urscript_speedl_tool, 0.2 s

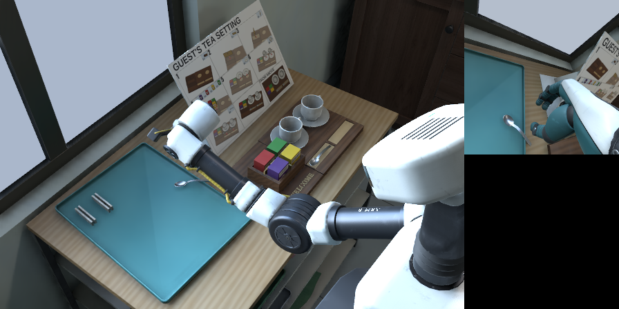R -133 946 911, 0 100 0, -35 0 94, 32, tips 15 23 124, 24 70 125, 6 70 125, -10 41 66, -21 39 60. Base. Camera 1061, -1 72 69, 100 1 0

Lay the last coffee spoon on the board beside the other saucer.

speedl(in_tool([0.095, -0.048, 0.154, 0.04, 0.00, 0.31]), a=5)
rq_move(170)
set_thumb([0.000, 0.000, 0.000])
set_index([0.000, 0.000, 0.000])
set_middle([0.000, 0.000, 0.000])
set_ring([0.000, 0.000, 0.000])
set_little([0.000, 0.000, 0.000])
set_base([0.000, 0.000, 0.00])
